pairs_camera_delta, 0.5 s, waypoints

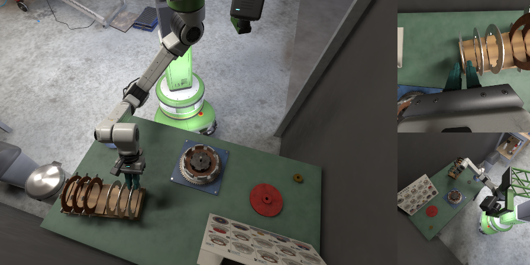R -253 202 830, -5 88 48, -100 -8 4, 16. Base. Camera 970, 1 -51 -86

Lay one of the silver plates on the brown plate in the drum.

position x=-1 y=+10 z=+6 grip=-16 | base forward=+0 left=+0 turn_left=+0.0
